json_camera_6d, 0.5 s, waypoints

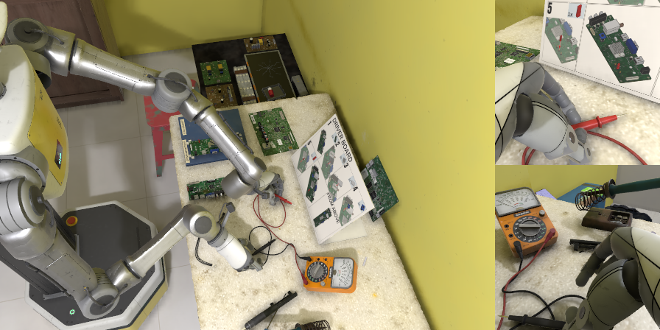R 27 275 1284, 48 23 85, 46 75 -47, 17, tips 16 25 122, 18 70 124, 7 47 77, -11 45 68. L 107 114 1448, 37 66 65, -46 74 -49, 0, tips 18 -41 122, 18 -65 124, 7 -48 68, -11 -46 60. Base. Camera 1279, 3 -54 -84
{"right": {"position": [0.027, 0.275, 1.284], "rotation": [0.744, -0.616, -0.259, 0.462, 0.754, -0.467], "gripper": 0.017, "thumb": [0.016, 0.025, 0.122], "index": [0.018, 0.070, 0.124], "middle": [0.007, 0.047, 0.077], "ring": [-0.011, 0.045, 0.068]}, "left": {"position": [0.107, 0.114, 1.448], "rotation": [0.805, 0.117, -0.581, -0.461, 0.739, -0.490], "gripper": 0.000, "thumb": [0.018, -0.041, 0.122], "index": [0.018, -0.065, 0.124], "middle": [0.007, -0.048, 0.068], "ring": [-0.011, -0.046, 0.060]}, "base": [0.000, 0.000, 0.000]}

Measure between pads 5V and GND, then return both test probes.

{"right": {"position": [0.027, 0.275, 1.283], "rotation": [0.744, -0.616, -0.258, 0.462, 0.754, -0.468], "gripper": 0.046, "thumb": [0.011, 0.006, 0.133], "index": [0.017, 0.089, 0.131], "middle": [0.007, 0.047, 0.080], "ring": [-0.011, 0.043, 0.071]}, "left": {"position": [0.106, 0.114, 1.449], "rotation": [0.805, 0.118, -0.582, -0.463, 0.739, -0.489], "gripper": 0.013, "thumb": [0.016, -0.029, 0.122], "index": [0.018, -0.074, 0.124], "middle": [0.007, -0.047, 0.074], "ring": [-0.011, -0.044, 0.065]}, "base": [0.000, 0.000, 0.000]}
